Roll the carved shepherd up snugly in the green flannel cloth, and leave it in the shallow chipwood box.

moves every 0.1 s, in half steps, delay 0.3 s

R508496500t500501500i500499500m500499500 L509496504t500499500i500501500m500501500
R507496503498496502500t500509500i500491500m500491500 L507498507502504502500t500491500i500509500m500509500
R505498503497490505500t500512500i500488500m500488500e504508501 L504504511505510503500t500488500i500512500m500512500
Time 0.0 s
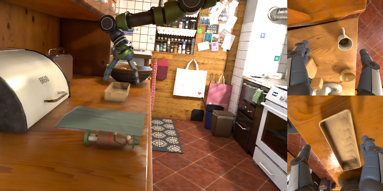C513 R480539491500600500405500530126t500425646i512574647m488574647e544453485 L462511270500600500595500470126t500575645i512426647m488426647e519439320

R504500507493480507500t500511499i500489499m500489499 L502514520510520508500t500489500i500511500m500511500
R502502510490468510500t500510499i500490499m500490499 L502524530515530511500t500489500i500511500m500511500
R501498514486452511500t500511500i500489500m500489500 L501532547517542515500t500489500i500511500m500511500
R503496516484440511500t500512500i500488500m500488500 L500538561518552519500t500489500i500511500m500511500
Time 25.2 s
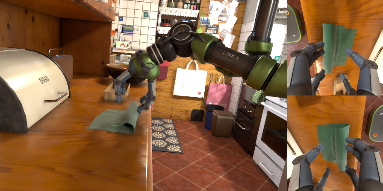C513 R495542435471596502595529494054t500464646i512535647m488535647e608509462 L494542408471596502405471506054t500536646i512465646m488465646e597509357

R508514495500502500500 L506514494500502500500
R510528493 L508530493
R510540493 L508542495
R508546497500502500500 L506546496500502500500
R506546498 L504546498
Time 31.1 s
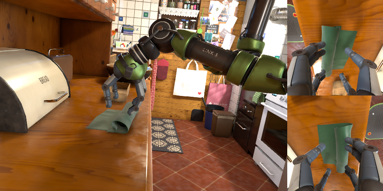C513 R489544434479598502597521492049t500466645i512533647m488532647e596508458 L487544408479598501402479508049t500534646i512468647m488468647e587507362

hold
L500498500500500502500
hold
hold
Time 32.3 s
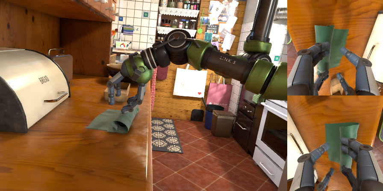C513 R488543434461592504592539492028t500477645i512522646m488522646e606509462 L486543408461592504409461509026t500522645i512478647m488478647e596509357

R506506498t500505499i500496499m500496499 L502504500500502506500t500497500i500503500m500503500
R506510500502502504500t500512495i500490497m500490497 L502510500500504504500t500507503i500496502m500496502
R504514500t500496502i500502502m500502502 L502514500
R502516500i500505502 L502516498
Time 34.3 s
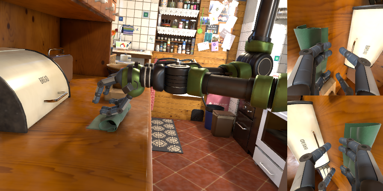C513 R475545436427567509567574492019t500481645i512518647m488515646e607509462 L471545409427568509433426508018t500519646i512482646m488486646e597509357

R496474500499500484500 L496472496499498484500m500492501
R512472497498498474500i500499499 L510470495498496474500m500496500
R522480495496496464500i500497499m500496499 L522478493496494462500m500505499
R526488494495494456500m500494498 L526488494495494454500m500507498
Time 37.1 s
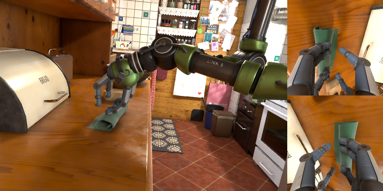C513 R479545435456590506589544488018t500481645i512517646m488517646e600509459 L475546408456590506411456512019t500519646i512482646m488484646e590508360

R470508504501500510500 L470506504501500510500
R462510506503502518500i500506502m500506502 L460506505503498518500m500492503
R461508508504502530500i500507503m500507503 L460504503504498530500m500491503
R470506506505502540500i500508503m500508503 L468502502505498542500m500491503
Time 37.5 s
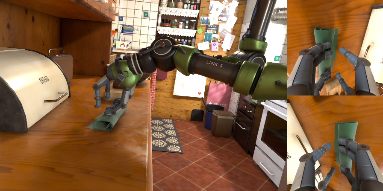C513 R478546435456590506589545488016t500481645i512514645m488514645e599509459 L474546409456590506411455512017t500519646i512482646m488486645e589508360

R476502504507500545500 L476500502505500546500m500491503
R478502505507498545500i500507502m500507502 L478500503505502544500m500491502
R474498502506498534500i500507501 L474496504504502532500
R474488502 L474486504m500490502
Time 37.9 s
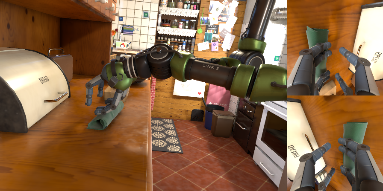C513 R471546436443582508581558488018t500481645i512516647m488516647e598509459 L467546409443582507419442510018t500519646i512482646m488484646e588508361

R482482501500498500500m500507501 L480478501500498500500m500489502
R494478502499496484500 L492474497497496484500
R506478498496494470500i500501500m500501499 L504476494496494470500m500497501
R512484497495492458500i500496499m500496499 L514484495495494458500m500505499
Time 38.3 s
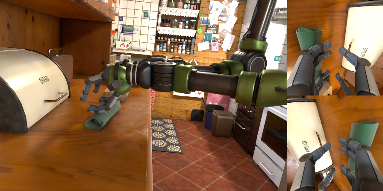C513 R466544436428568510568573491021t500481645i512519647m488519648e599509459 L463544410428568510432427509020t500519646i512482646m488482647e589508360

R513492491495492454500i500495499m500495499 L516494497495494452500m500507498
R511498491497492458500m500496499 L512500499495496458500
R506500492498494468500 L508502501496498468500
hold
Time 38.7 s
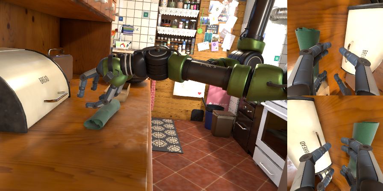C513 R466541436438578507578562491024t500481645i512522648m488522648e596508458 L462541409438578506422438507023t500519646i512482646m488476648e586507362

R504498498499498492500 Lm500501500
hold
hold
hold
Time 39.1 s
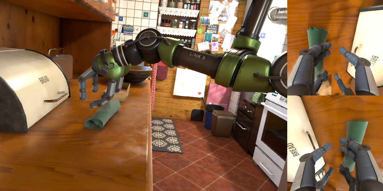C513 R467542435456590504589544493020t500481645i512518647m488518647e591507457 L464542409456590503411456507020t500519646i512482646m488481646e580505365

R510504499500504500500 L508504499500504500500
R518508499500510502500 L516510499500510500500
R530516500500516502500 L524518500500514500500
R534522498500518502500 L528522500500516500500
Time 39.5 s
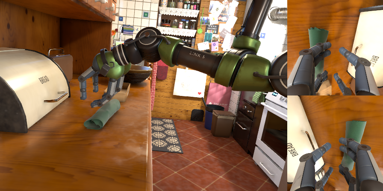C513 R468541435457590503590543494020t500481645i512518647m488518647e591507457 L464541409456590503411456507020t500519646i512482646m488482646e580505365

R526522500500514500500 L522522499500512500500
R516520499 L512518499
L504512500
R502508500 L500508500
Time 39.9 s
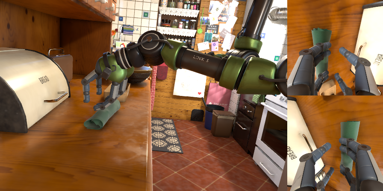C513 R472544435456590506589544487020t500481645i512518647m488518647e594508457 L467544409457590506411456513020t500519646i512482646m488482646e584506363

R494506502i500503501 L494506500m500498501
R486506503502500502500i500504501m500503501 L486504501502500502500
R474508506502500506500i500505501m500504502 L474506504502500506500m500496502
R465508508501500510500m500505502 L465504508501500510500m500495502
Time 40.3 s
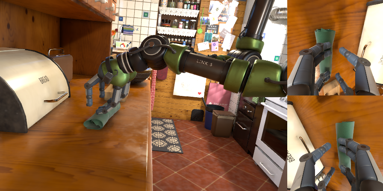C513 R473546435457590508588544484017t500481645i512515646m488515646e594508457 L469546409457590507412456516018t500519646i512482646m488485645e585507362

R465500508501500512500i500506502 L463496508501500512500m500493502
R472490506501498510500i500507503m500507503 L472486504501498510500m500492503
R486480501502492502500i500508503m500507502 L484476501502492504500m500492503
R496472498500486494500m500506502 L496468496500486496500m500494502
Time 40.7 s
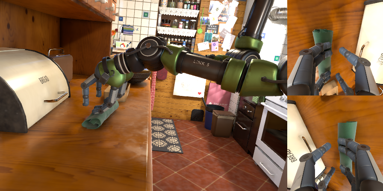C513 R470546436454588508587547484016t500481645i512514645m488514645e592508457 L465546410454589508413453516017t500519646i512482646m488486645e582506363

R502474494499484490500m500503500 L502472494499484490500m500498500
R504482494499484490500i500498499m500498499 L504482494497486488500m500502499
R502492496499490492500i500496499m500497499 L504492496499490492500m500504499
Rm500497499 Lm500503499
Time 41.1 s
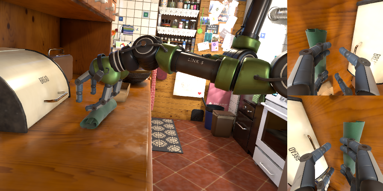C513 R466544436452587507587549488023t500481645i512521648m488521648e590507456 L461544410452587507414451512021t500519646i512482646m488479648e580506364

L502498498
hold
hold
hold
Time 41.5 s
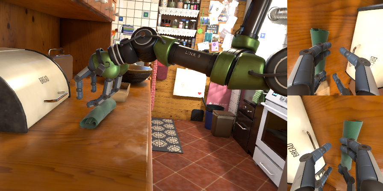C513 R466542435456590503590544493021t500481645i512519647m488519647e589507457 L461541409456590503410456506020t500519646i512482646m488481647e578505366

hold
R502498496500500496500t500492500i500508500m500508500 L510498493500500498500
R504496492499500490500t500483500i500517500m500516500 L519494483500498496500
R505496484497502480500t500479500i500520500m500520500 L538488468499496492500
R507496480496504470500t500485500m500515500 L553482455499494488500
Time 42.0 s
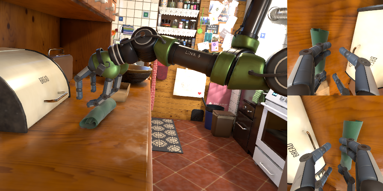C513 R466542435456590503590544493020t500481645i512518647m488518647e589507457 L461541409456590503411456506020t500519646i512482646m488482647e578505366

R508494474496506462500i500508499 L570478442499494484500
R508494472495506456500 L578474433501494482500
R508494468495506454500 L585474427501492480500
R508496470495506454500 L587474427499492480500
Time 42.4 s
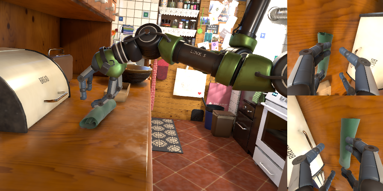C513 R467541433466594502594534492058t500461646i512536647m488536647e585506455 L466540405460591502409460505020t500519646i512482646m488482647e582506363

R508496470495508454500 L587474427499492478500
R508498472495508456500 L587472427499492478500
R508506476494506462500 L587472427499492478500
R507516482496504470500 L587474429499492480500
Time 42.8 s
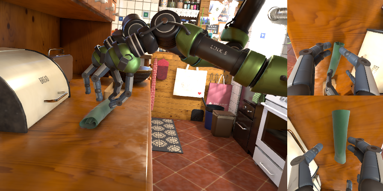C513 R468541428492600500599508488064t500459646i512540646m488540647e572501451 L480536393470595501405470500020t500519646i512482646m488482647e591508358

R505530488497502480500 L580476435499492482500
R504542494 L572478442499492484500
R502548498 L555482455499494486500
R502548500 L540488468499496490500
